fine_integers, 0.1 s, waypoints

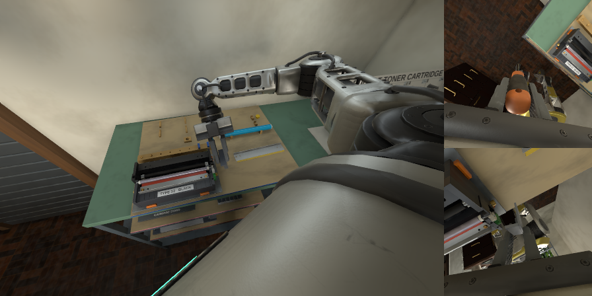R 311 -209 119, -66 19 -73, -49 -84 23, 19. L 336 250 370, 0 0 -100, 1 -100 0, 33. Base. Head -38 51. Camera 100 -46 501, 50 -38 -78, -61 -79 0
31055,-20893,11906,27661,-8826,-11431,1872,33644,24956,37004,-31390,-79,55,3288,0,0,0,-6561,8937

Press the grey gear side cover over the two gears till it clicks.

30426,-18437,12495,29258,-6735,-13364,41,33591,24908,37058,-31394,180,66,29,0,2,2,-6467,8918
